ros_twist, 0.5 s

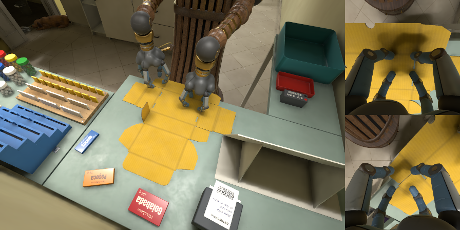R 451 -128 837, 1 14 -99, 100 -9 0, 65, tips 0 -42 179, 42 0 179, 0 42 179, -42 0 179. L 520 95 821, 0 -3 -100, -64 77 -3, 64, tips 0 42 178, 42 0 179, 0 -43 179, -42 0 178. Base. Camera 1060 137 1463, -55 -16 -82, -28 96 1

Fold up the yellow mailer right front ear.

right_twist: {linear: {x: -0.002, y: 0.008, z: -0.031}, angular: {x: 0.00, y: 0.00, z: 0.00}}
right_gripper: {position: 0.065}
right_thumb: {thumb_x: 0.000, thumb_y: 0.000, thumb_z: 0.000}
right_index: {index_x: 0.000, index_y: 0.000, index_z: 0.000}
right_middle: {middle_x: 0.000, middle_y: 0.000, middle_z: 0.000}
right_ring: {ring_x: 0.000, ring_y: 0.000, ring_z: 0.000}
left_twist: {linear: {x: 0.000, y: 0.000, z: 0.000}, angular: {x: 0.00, y: 0.00, z: 0.00}}
left_gripper: {position: 0.066}
left_thumb: {thumb_x: 0.000, thumb_y: 0.003, thumb_z: 0.002}
left_index: {index_x: 0.000, index_y: 0.000, index_z: 0.000}
left_middle: {middle_x: 0.000, middle_y: 0.000, middle_z: 0.000}
left_ring: {ring_x: 0.000, ring_y: 0.000, ring_z: 0.000}
cmd_vel: {linear: {x: 0.000, y: 0.000}, angular: {z: 0.000}}
